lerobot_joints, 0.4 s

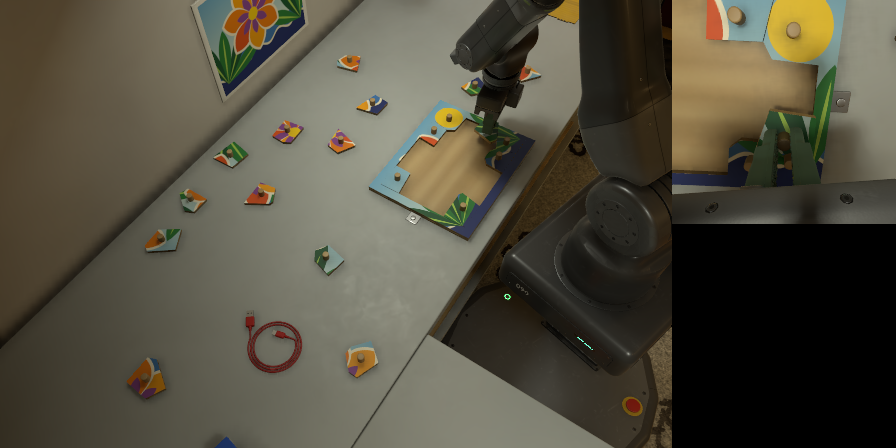R joints 98 39 111 1 29 -31, -54 -356 54, 1 0 -100, -92 -38 -1, 11. Torso joints 467. Base. Camera 653 114 937, -30 -47 -83, -77 63 -8
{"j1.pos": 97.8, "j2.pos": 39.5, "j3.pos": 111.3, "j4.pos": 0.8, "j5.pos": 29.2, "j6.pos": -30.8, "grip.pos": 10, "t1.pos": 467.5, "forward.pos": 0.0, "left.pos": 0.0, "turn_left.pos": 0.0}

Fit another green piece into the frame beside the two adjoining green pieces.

{"j1.pos": 97.9, "j2.pos": 41.4, "j3.pos": 111.4, "j4.pos": 0.7, "j5.pos": 27.0, "j6.pos": -30.6, "grip.pos": 0, "t1.pos": 467.6, "forward.pos": -0.1, "left.pos": 0.1, "turn_left.pos": 0.0}
